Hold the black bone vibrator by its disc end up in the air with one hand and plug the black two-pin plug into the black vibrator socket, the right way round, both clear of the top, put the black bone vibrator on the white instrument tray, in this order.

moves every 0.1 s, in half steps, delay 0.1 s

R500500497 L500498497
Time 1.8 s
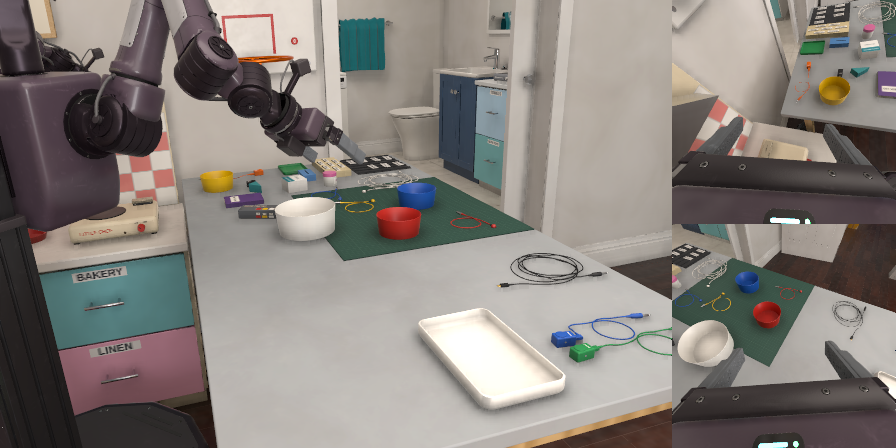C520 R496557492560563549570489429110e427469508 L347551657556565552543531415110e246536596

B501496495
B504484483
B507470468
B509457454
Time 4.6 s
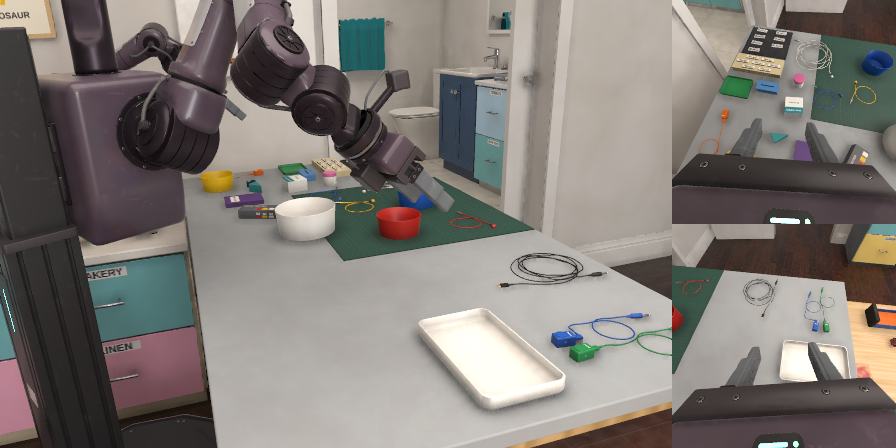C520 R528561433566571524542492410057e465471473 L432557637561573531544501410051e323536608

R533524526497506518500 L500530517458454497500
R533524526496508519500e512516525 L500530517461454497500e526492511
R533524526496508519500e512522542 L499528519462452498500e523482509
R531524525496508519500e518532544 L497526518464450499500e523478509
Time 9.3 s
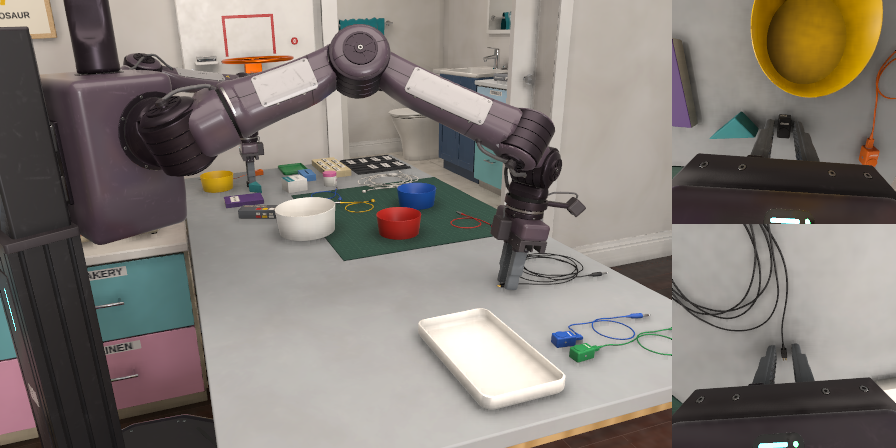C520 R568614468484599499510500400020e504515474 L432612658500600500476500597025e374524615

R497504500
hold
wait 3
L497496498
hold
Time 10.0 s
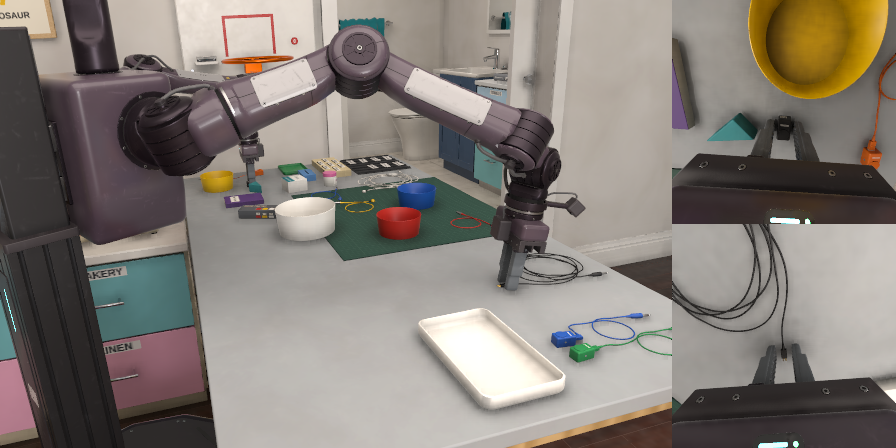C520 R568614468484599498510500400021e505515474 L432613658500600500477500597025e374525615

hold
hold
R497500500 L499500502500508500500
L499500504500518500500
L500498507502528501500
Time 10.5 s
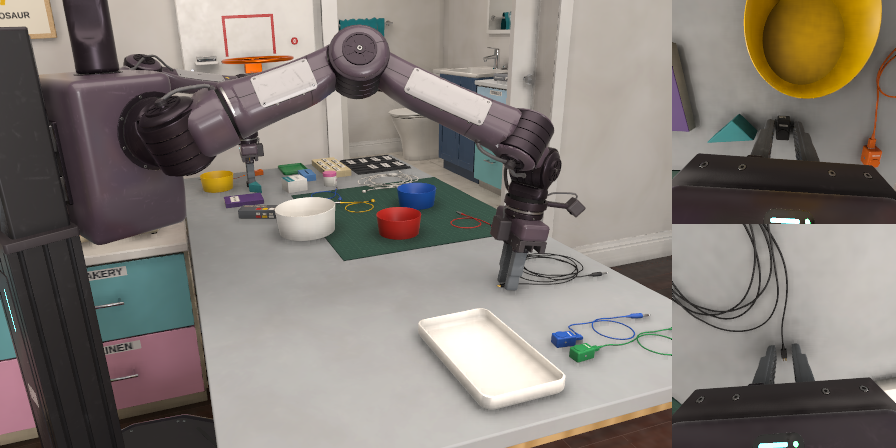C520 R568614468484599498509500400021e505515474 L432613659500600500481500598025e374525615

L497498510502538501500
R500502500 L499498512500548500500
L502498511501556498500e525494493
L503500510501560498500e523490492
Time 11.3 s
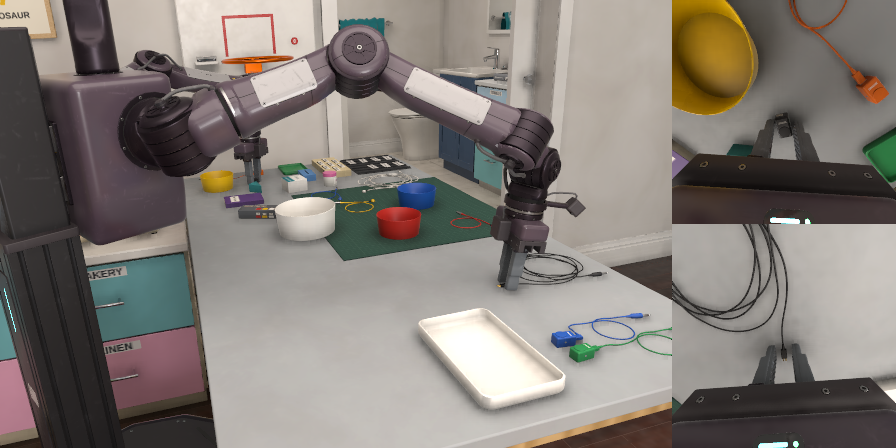C520 R568614468485599499509500400021e504515474 L433613664500600500557500582025e380523613

L508498506500564500500e530512492
L509498504500560500500e527514492
L510500503500558500500
L509500501504554501500
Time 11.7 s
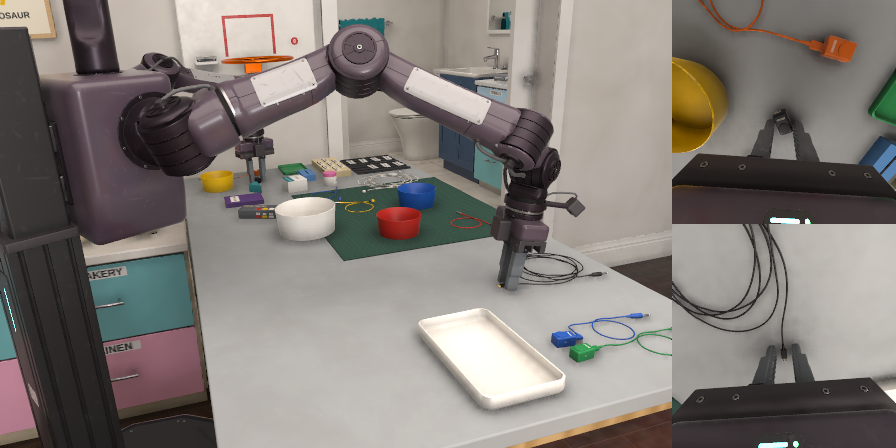C520 R568614468485599499509500400021e504515474 L436613665500600499589500546025e385525612

L508498499509550501500e507500497
L505496496515542503500
L504496498520534502500e477494508
L504496498528526502500e465498512
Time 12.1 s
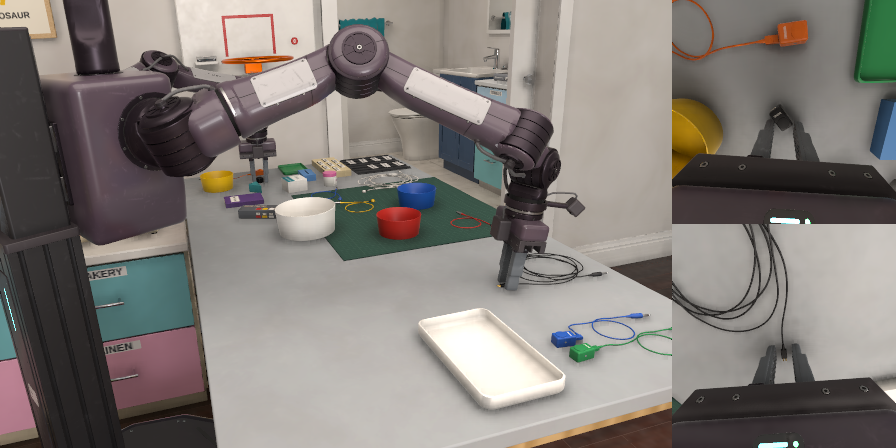C520 R568614468485599499509500400021e504515474 L438613665499600508599500512025e385523611

L501496498535518503500
L500494497540510502500
L498494496543502498500e470502508
L496496495543500498500
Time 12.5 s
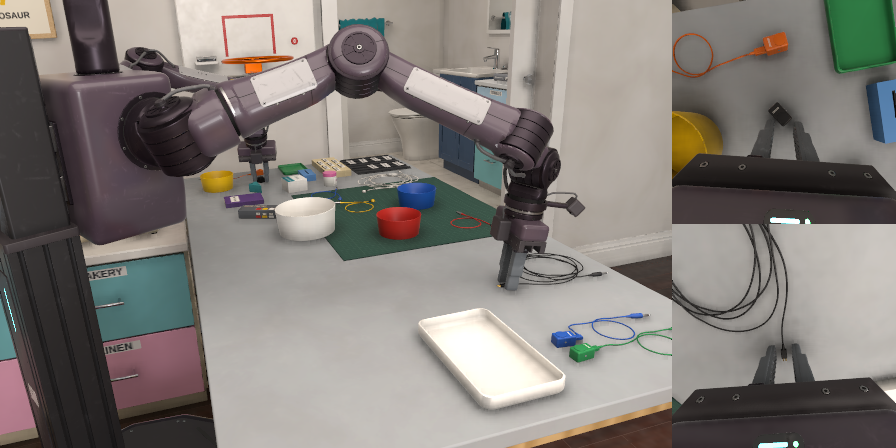C520 R568614468485599499509500400020e504515474 L438612665499594535600501500025e375521614

L495498497540500499500e492510504
L497498498536500498500
L494500498529500501500
L497500498520500499500
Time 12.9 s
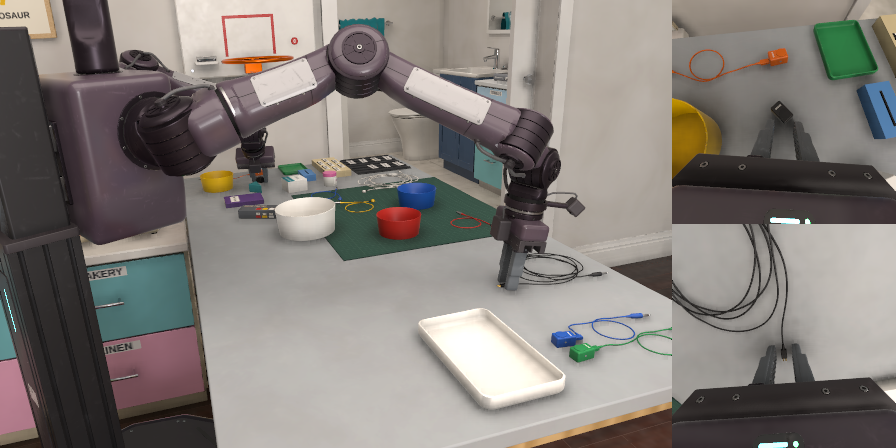C520 R568614468485599499509500400021e504515474 L438611664500580560600500500025e372522615

L498500499513500499500e504512501
hold
hold
hold
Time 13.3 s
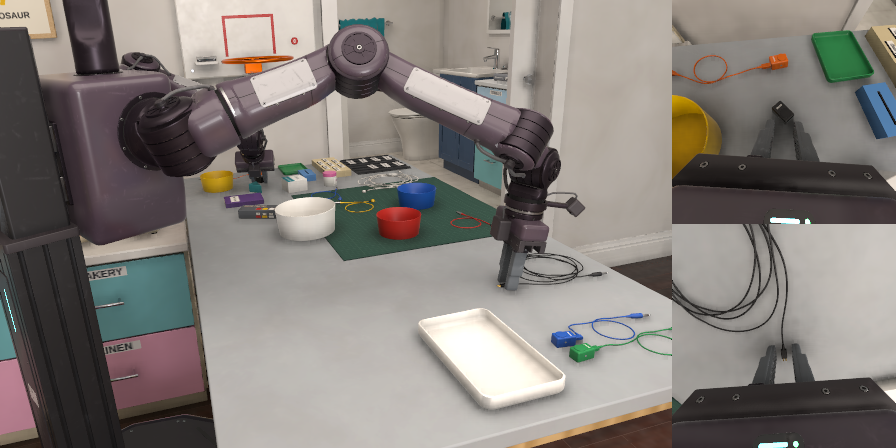C520 R568614468485599499509500400021e504515474 L438612664500575567600500500025e372524615

L501498498500496500508
L501498498500490500500
L503498500497480500500
L504498501496472499500
L507498500497470498500
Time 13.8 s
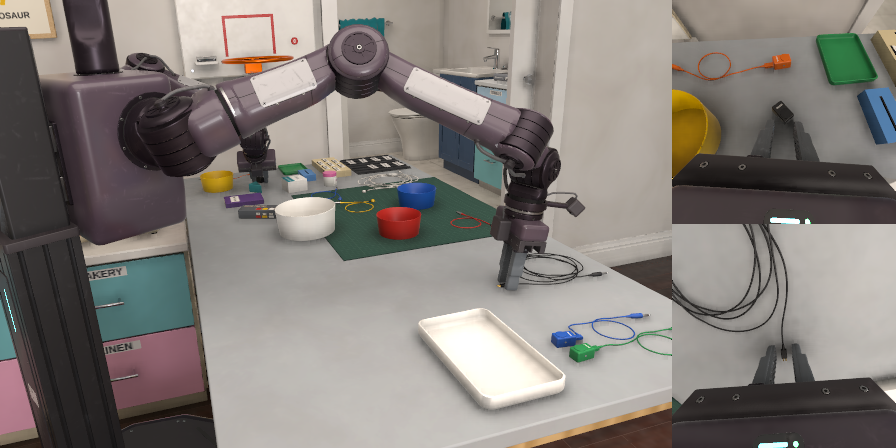C520 R568614468485599499509500400021e504515474 L438611664494575566600500509029e377524614

L507498500498468499500
L508496499496466499500
L507498497496466499500
L506498499497466500500e566520466
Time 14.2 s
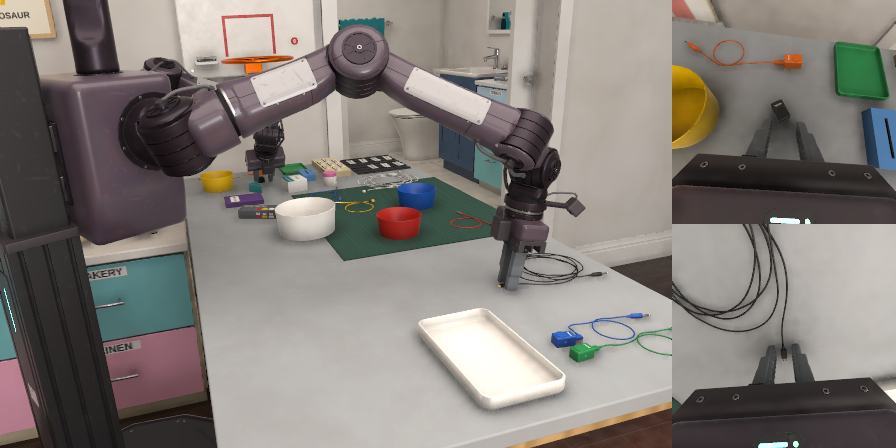C520 R568614468485599499509500400021e504515474 L440611665479577560594500533033e389528611

L504498501497466500500e570512456
L500498503497466498500e573510452
L497498505498468499500e566518449
L489498509498474499500
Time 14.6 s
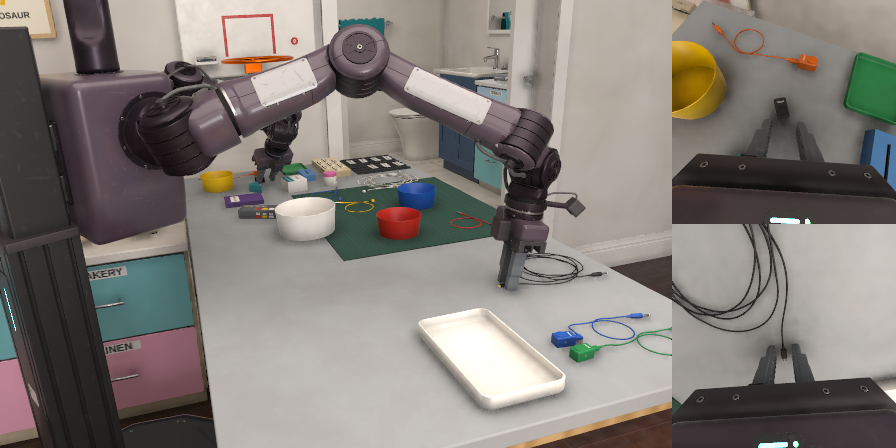C520 R568614468485599499509500400021e504515474 L441611665465579551582500557033e403530603

L484500513500482500500
L480502515500486500500
L483500510500490500500
hold
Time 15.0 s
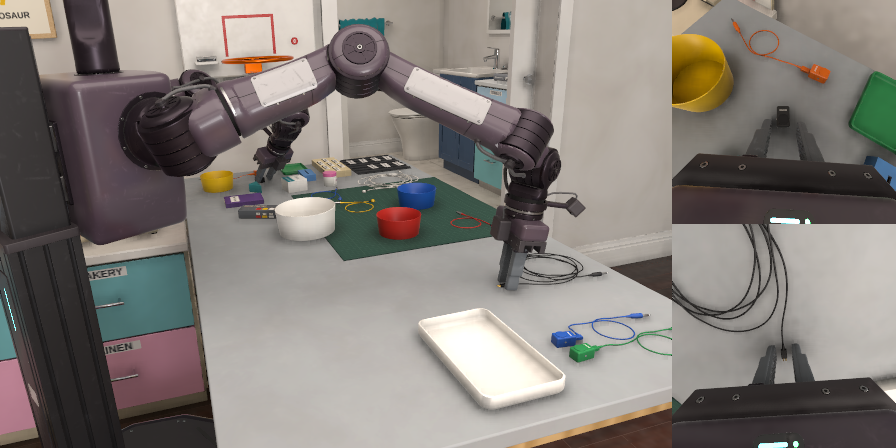C520 R568614468485599499509500400021e504515474 L439611668458579544572501569033e411536596

hold
hold
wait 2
L491500499
L490500497
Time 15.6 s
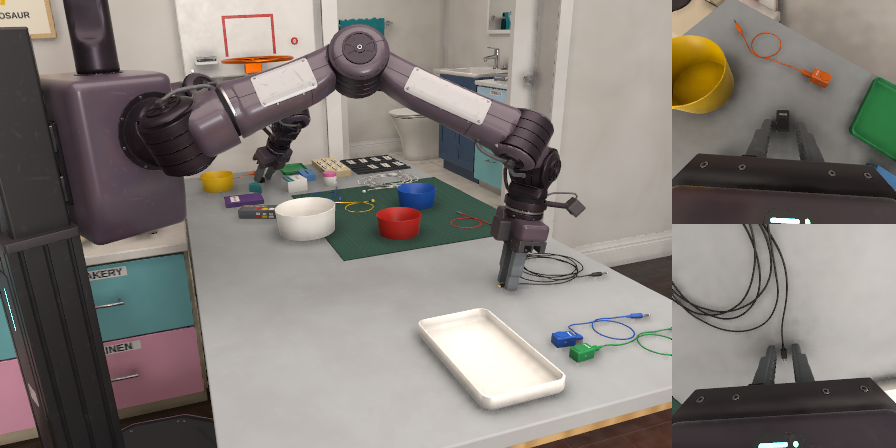C520 R568614468485599499509500400021e504515474 L439611669457579543571500570033e412537595

hold
hold
R497502500500500500480 L495498497500500500466
hold
hold
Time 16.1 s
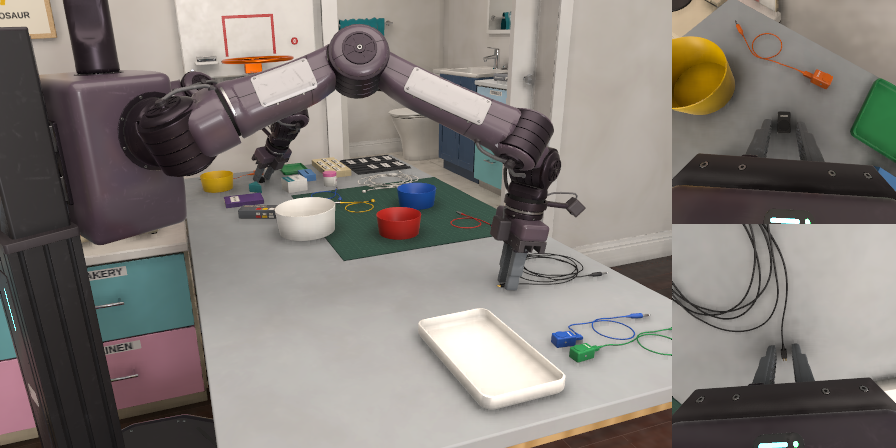C520 R568614468485599498509500400020e504515474 L438611669457579543571500570033e411536596

hold
hold
hold
hold
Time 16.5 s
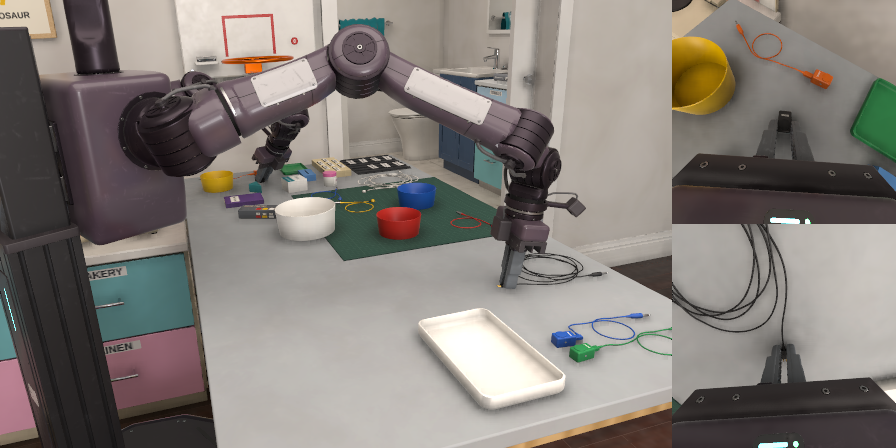C520 R568614468485599498509500400007e504515474 L438611669457579543571500570017e411536596

hold
R497494500 L494486498501504498500
R496484502 L497470498500512500500e477450515
R492464504500504500500 L500450493498522499500
R487448508500510500500 L505432482498532499500
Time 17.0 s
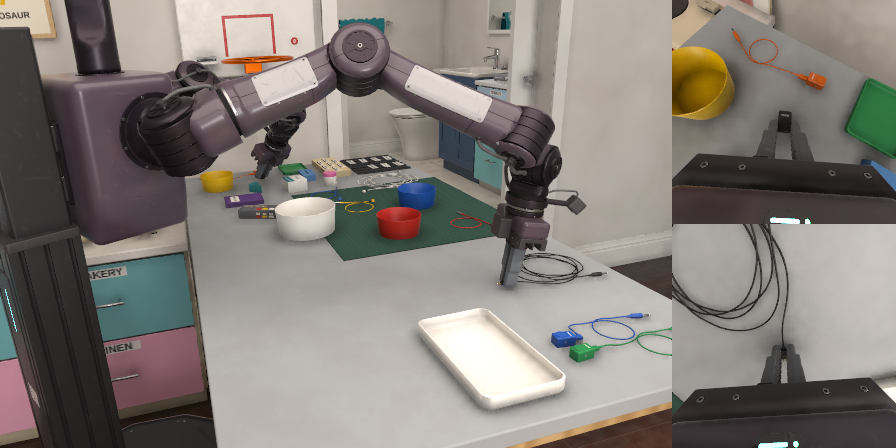C520 R568612468485599499509500400007e504514474 L438607668459579546576501565017e408530599

R478436517500518500500 L514416470500542500500
R473430525500524500500 L521410461500548500500
R469434530500526500500 L530418448500552500500
R463444535500528500500 L537432433500556500500
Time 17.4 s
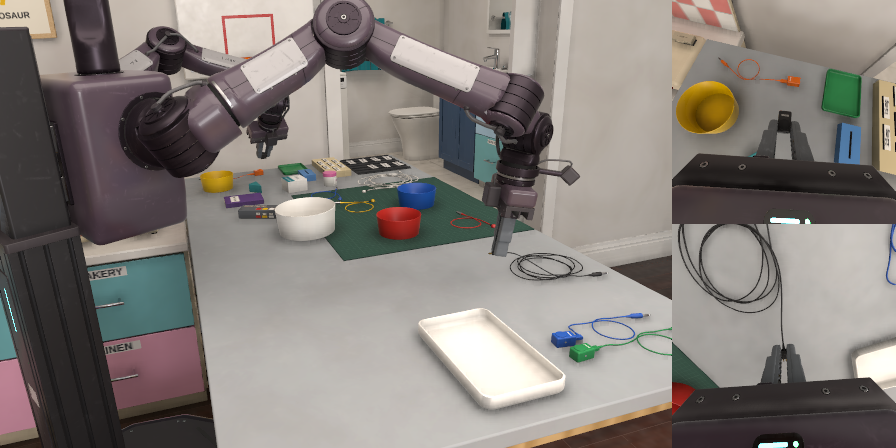C520 R564598472485599501494500400007e499503476 L443589661478579557593500537017e394510603

R458456542499528502500 L545456419500556500500
R455468546499528502500 L548480411498554499500e474468492
R450478553500528500500 L550496405497554500500e485476490
R447484558500528500500 L549502403499552502500
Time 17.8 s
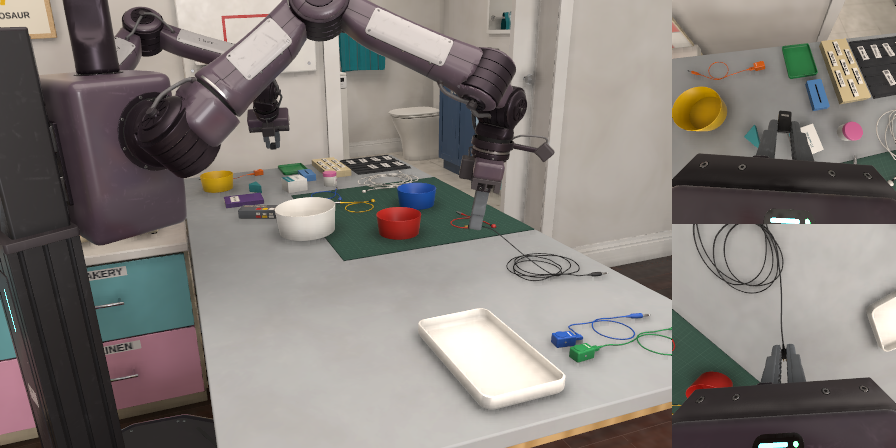C520 R555589482485599504472500404007e490492480 L454581643503579561600500495017e384498601

R444488558500528500500e461478538 L549504403500550500500
R444488558500528500500e461486548 L550502401498552499500
R446490555500526500500e463494549 L549502400498552499500
R449492552502524501500e464500548 L549502400498552499500
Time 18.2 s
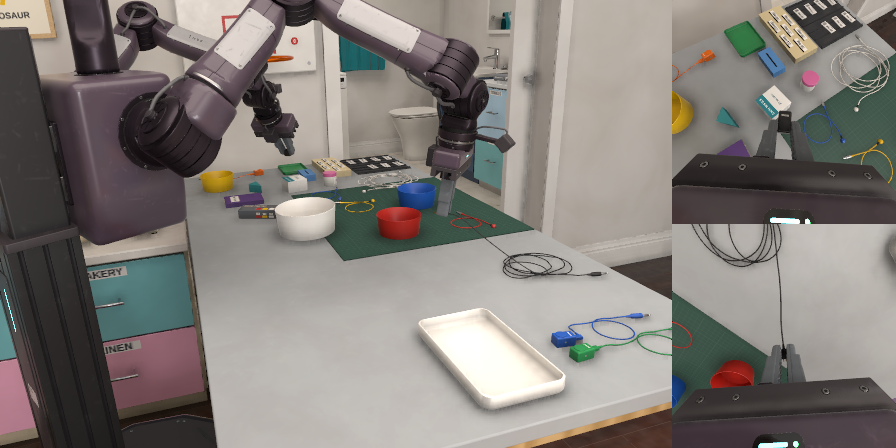C520 R543587495487599507452500412007e480486489 L466581621527579555590500456017e382495599

R453492545502520501500e467502543 L550502398500552500500
R459494537500514500500e470502535 L550502398500550500500
R465496529500508500500e475502524 L548502397498550499500
R470496525502504501500e481500516 L547502396498552499500
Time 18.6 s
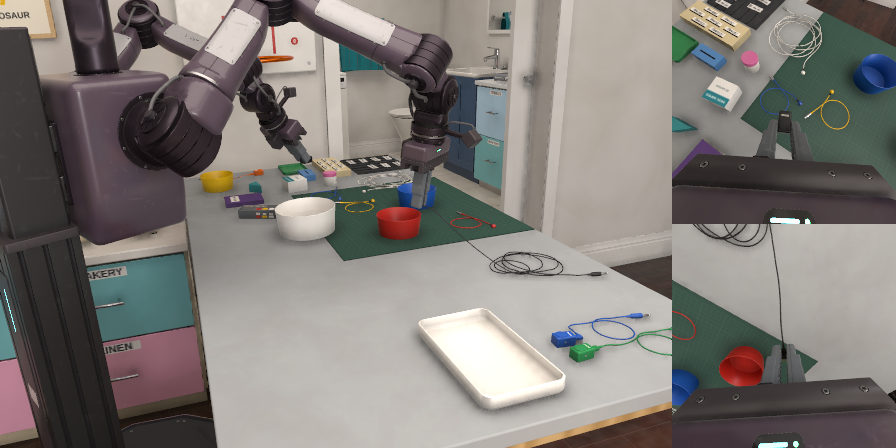C520 R533586504488599509440500420007e471485499 L477582599545579541566501425017e384494597

R475498519e487498511 L547502396498552499500
R482498512 L547502396500552500500
L547502396500552500500
R497498500 L544502396498550499500e532510486
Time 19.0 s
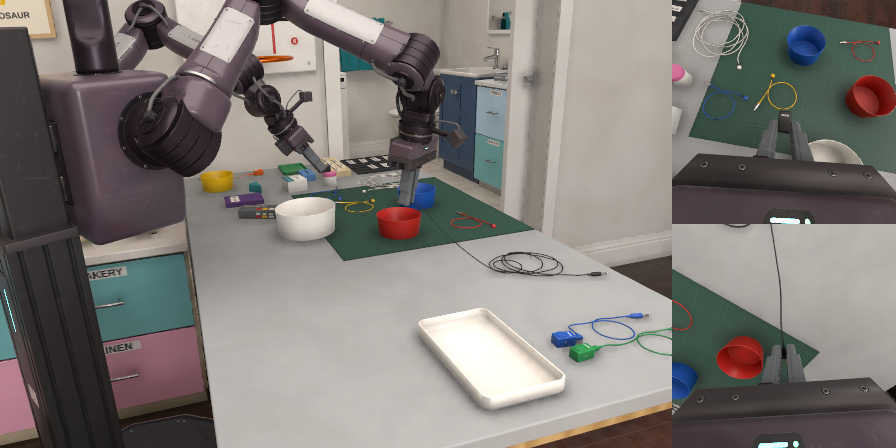C520 R529585508488599510439500420007e466485501 L489583575557580520531501405017e389494595

L542502395498550499500e534510483
L542500395498552499500e540514482
L542500395498552499500e544516480
L541502397498552499500e547518475
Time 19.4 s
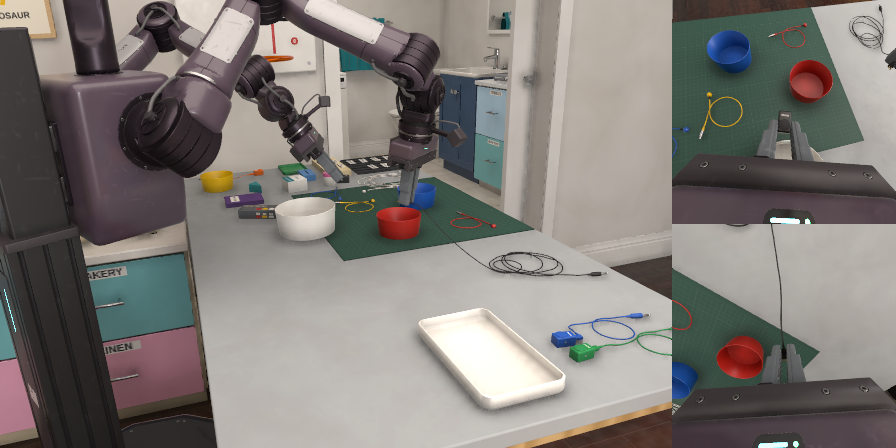C520 R529585508488599510440500420007e466485501 L499584552560580495492500400017e397496591

L538502397500550500500
L537500399500550500500
L536500408498544499500
L535500419498538499500
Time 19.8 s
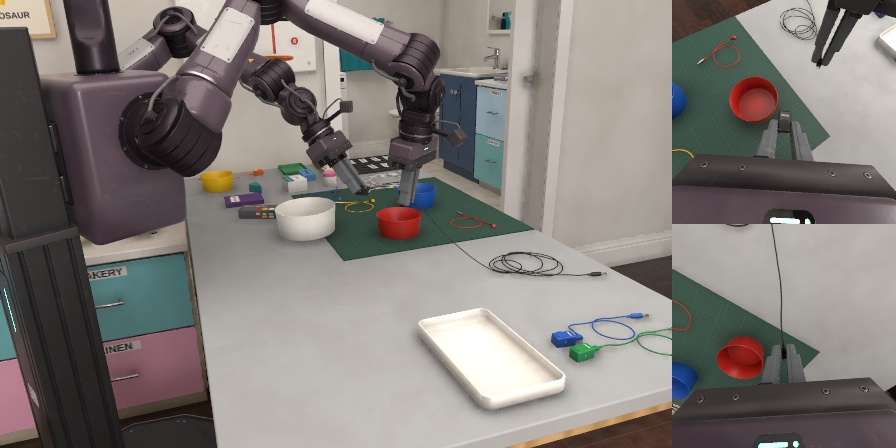C520 R529585508488599510440500420007e466484502 L509584529554580473455500411017e408500584

L532500437498526499500
L528498454500514500500
L524498470500506500500
L518498481
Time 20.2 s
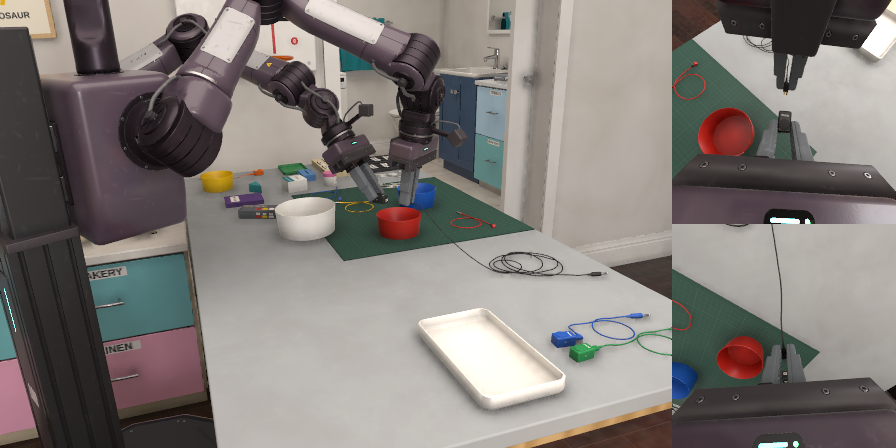C520 R529585508488599510440500420007e466484502 L516584516548580464440500420017e417504576

L509498491
hold
L497498500
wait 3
L499498502
L500498503
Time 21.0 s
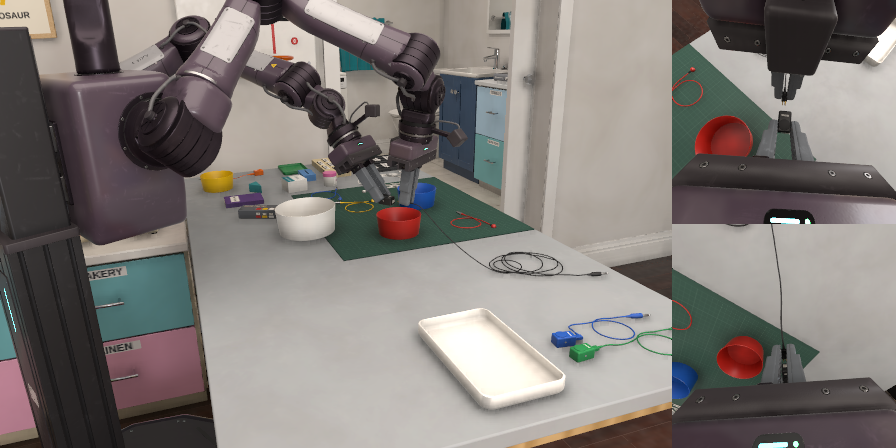C520 R529585508488599510440500420007e466484502 L519585515548579463440500420017e419505573

hold
L499498502
hold
hold
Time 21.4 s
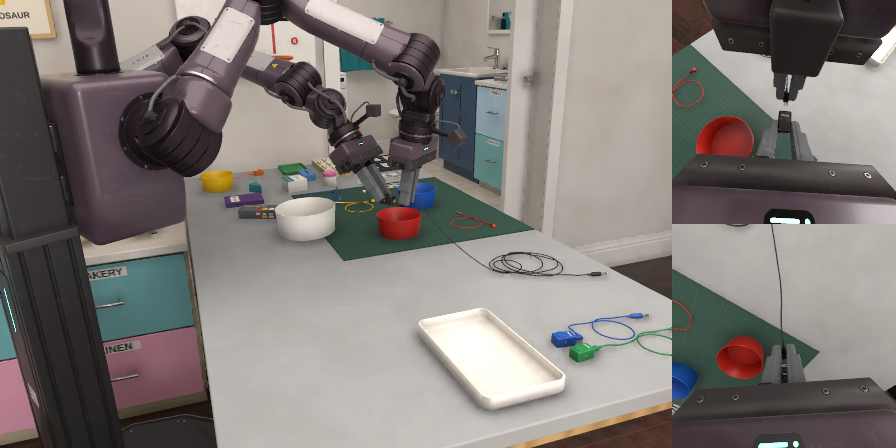C520 R529585508488599510440500420007e466484502 L519585515548579463440500420017e419506573

R494500505500502503500
R490502507499502504500
R491502506499500504500
R492500504
hold
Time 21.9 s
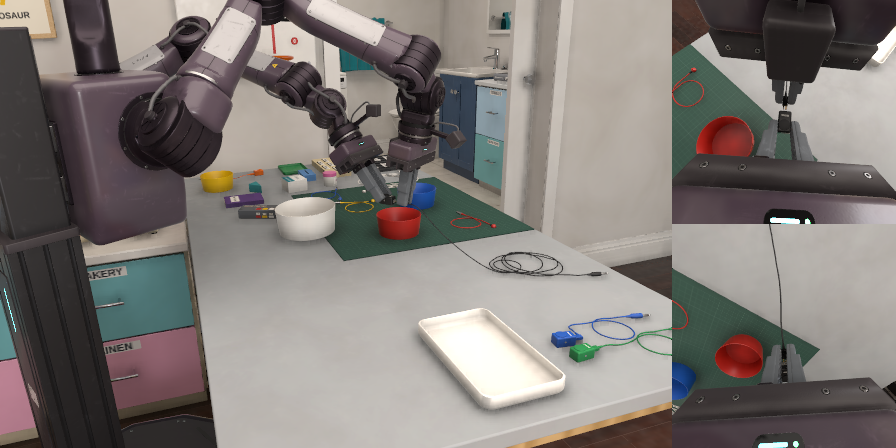C520 R528586509485598510439498421007e467485501 L519585515548579463440500420017e419506573

hold
hold
R496496502
R498496503
hold
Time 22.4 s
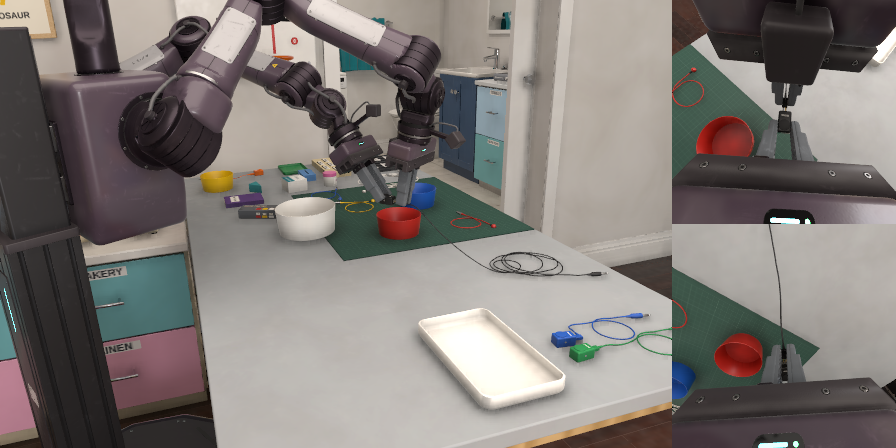C520 R528586509485598510439498421007e467485501 L519585515548580463440500420017e419506573

hold
hold
R494498501
hold
R493498503
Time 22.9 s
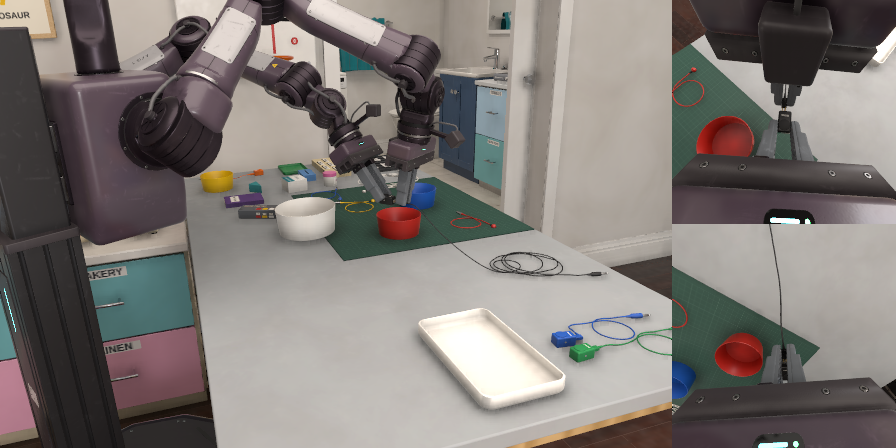C520 R528586509485598510439498421007e467485501 L519585515548580463440500420017e419506573

hold
R493498503
R492498504
R491496506
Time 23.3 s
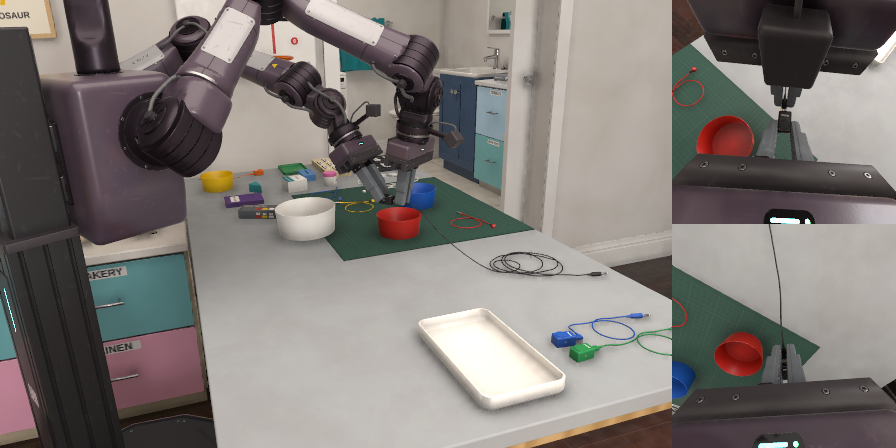C520 R527586510485598509439498421007e466485502 L519585515548580463440500420017e419506573

R487496508
R486498510
R485498511
R485498511 L501498496500502497500
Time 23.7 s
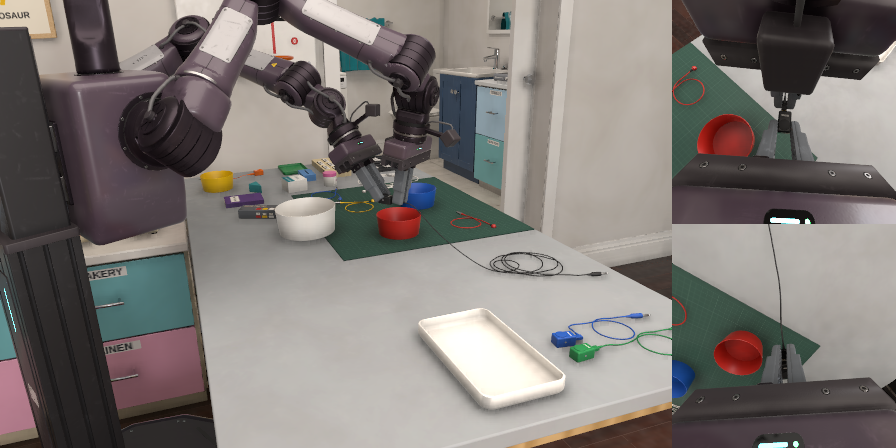C520 R526586511486599509439498421007e465484502 L519585516548580464440499420017e419505573

R484498508
hold
R487496508
hold
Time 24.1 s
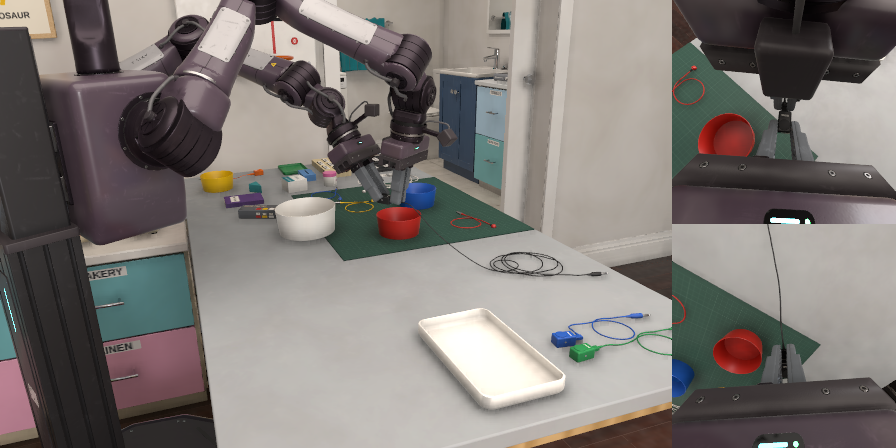C520 R525586511487599509438499421007e463484503 L518584516548580464440500420017e419505573

hold
R492498504
R497498500
R501498496
R503498495
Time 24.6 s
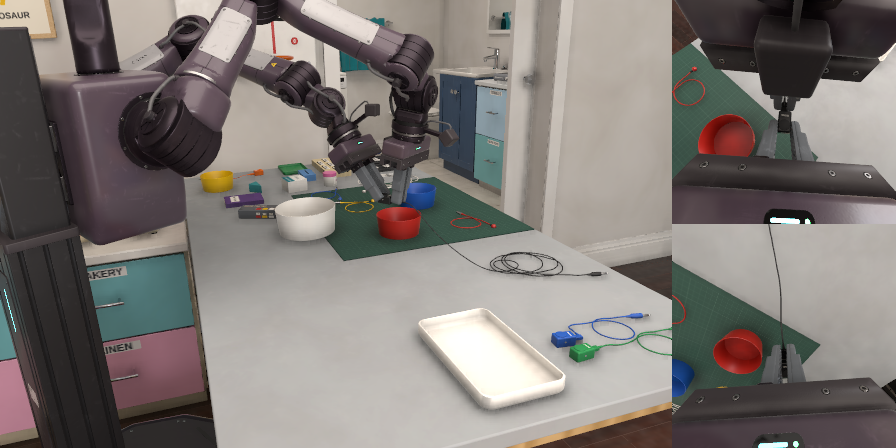C520 R526586511486599509439498421007e464484503 L519584516548580464440500420017e419505573

hold
hold
R497498500
hold
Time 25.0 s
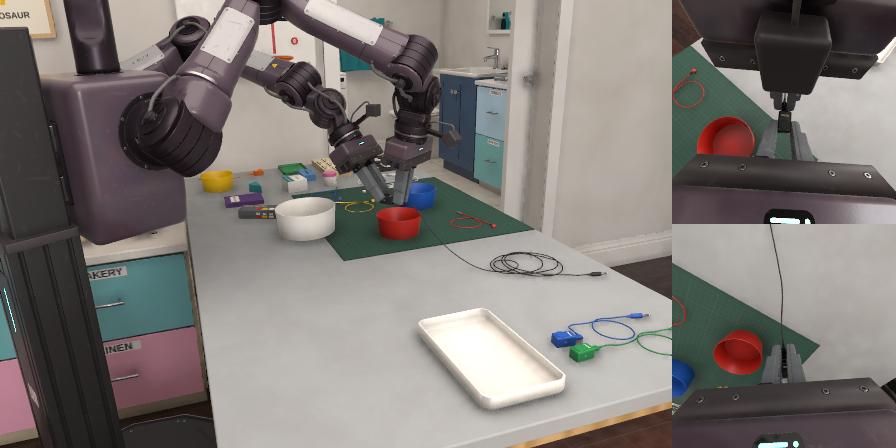C520 R526586510485598510439498421007e466484502 L519584515549579463440500420017e419506573

R498498499501500498521
hold
hold
hold
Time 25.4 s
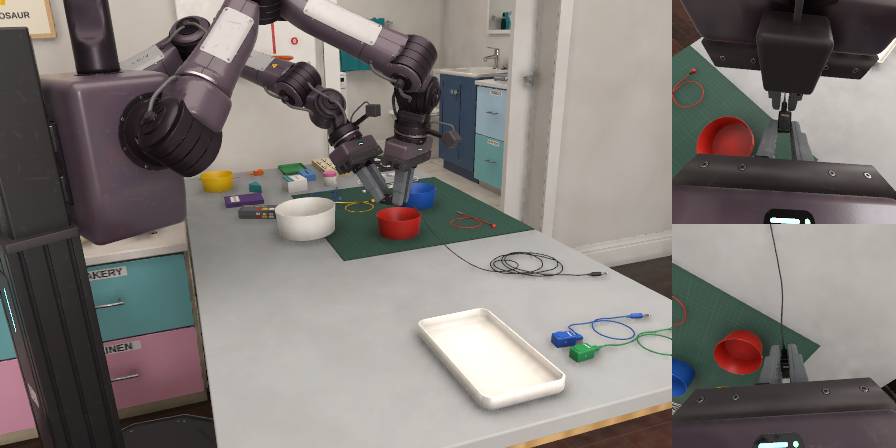C520 R526586510485598510439499421018e465484502 L519585515548579463439500420017e419506573

hold
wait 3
Re507500493
Re508492481
R497498500e508488474
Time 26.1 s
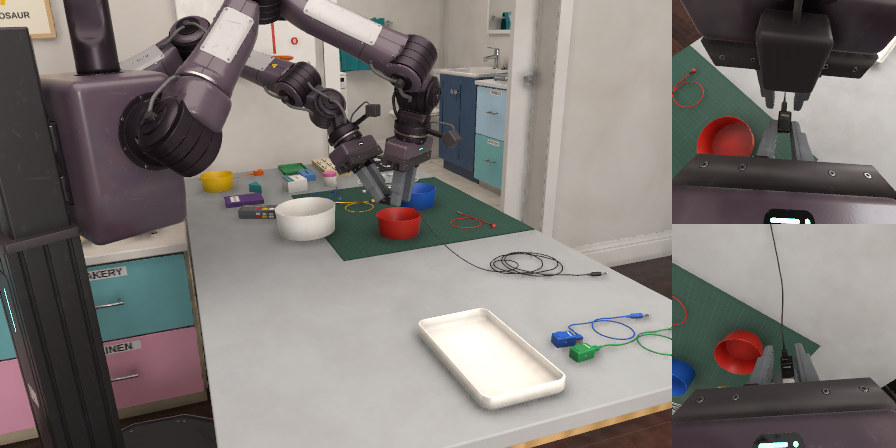C520 R526586510485598510439499421028e466484501 L519585515548579463439500420017e419506573

R500494497e509490480
R503486495e510498490
R514476483498498496500e505504503
R525468464495492489500e498512516
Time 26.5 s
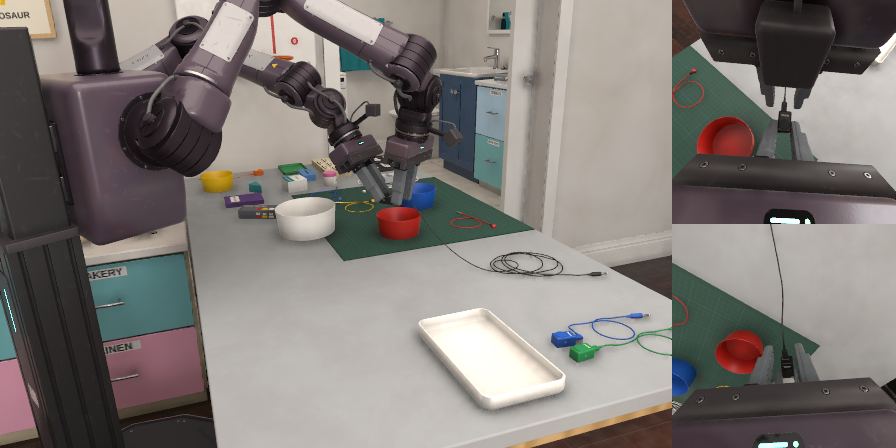C520 R527585510485598510439499421028e466481497 L519584515548579463439500420017e419506573

R534468448493488483500e492510521
R537472438491484479500
R536476432488482475500
R536478432490480473500e485508518
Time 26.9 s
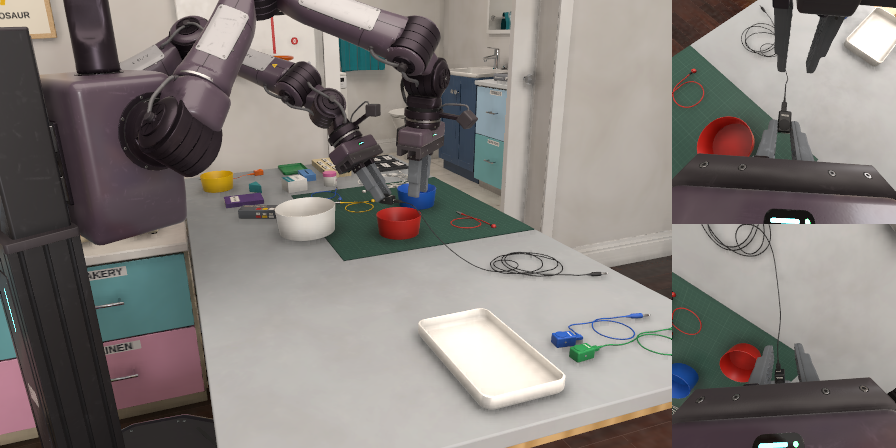C520 R535578499496600505446502416028e463483501 L519584515548579463439500420017e419505573

R537478433490480473500e487500508
R537478433488482472500e487492498
R536480435488482472500e490488490
R535478434490480473500e496494492
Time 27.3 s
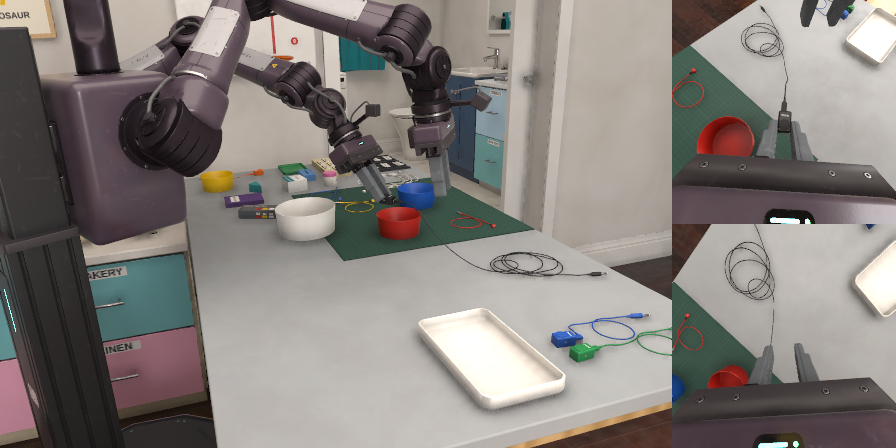C520 R544574484517599498460505408028e459482503 L519584515548579463439500420017e419506573

R536478432490482473500e503502502
R536478435488482472500e509506504
R535478437487482474500
R532478442490482476500
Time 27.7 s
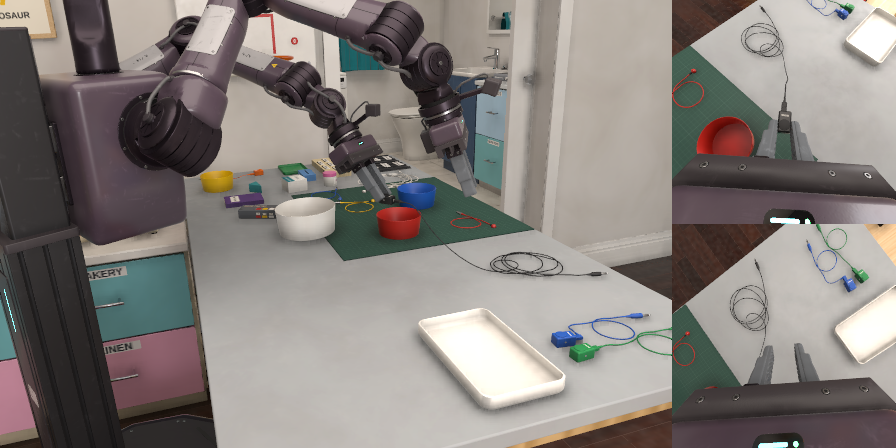C520 R553569470537593494475504403028e459481502 L519584515548579463439500420017e419506573

R527480451492486480500
R517486466493490485500
R508492481497494490500
R502496494
